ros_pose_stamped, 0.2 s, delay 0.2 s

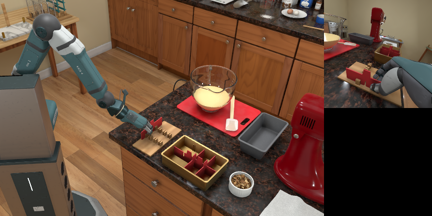R -41 -521 957, 30 -40 -86, -72 -69 7, 14, tips 15 32 125, 21 61 126, 4 61 125. Base. Camera -1161 -479 1915, 80 -8 -60, -9 -100 1
pose: {position: {x: -0.0412, y: -0.5212, z: 0.9573}, orientation: {x: 0.891, y: -0.372, z: 0.226, w: 0.133}}
gripper: {position: 0.0142}
thumb: {thumb_x: 0.0150, thumb_y: 0.0322, thumb_z: 0.1246}
index: {index_x: 0.0211, index_y: 0.0613, index_z: 0.1257}
middle: {middle_x: 0.0045, middle_y: 0.0614, middle_z: 0.1254}
base: {forward: 0.0000, left: 0.0000, turn_left: 0.000}

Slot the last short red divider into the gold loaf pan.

pose: {position: {x: -0.0412, y: -0.5213, z: 0.9573}, orientation: {x: 0.891, y: -0.372, z: 0.226, w: 0.133}}
gripper: {position: 0.0025}
thumb: {thumb_x: 0.0150, thumb_y: 0.0382, thumb_z: 0.1245}
index: {index_x: 0.0211, index_y: 0.0553, index_z: 0.1257}
middle: {middle_x: 0.0045, middle_y: 0.0564, middle_z: 0.1254}
